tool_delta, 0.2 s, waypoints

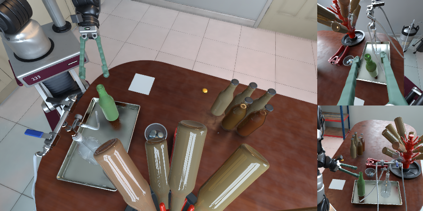R -214 475 408, 10 56 -82, -99 0 -12, 65. Camera 732, 2 86 51, 100 -3 0

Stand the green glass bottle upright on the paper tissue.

R475491499501498499497
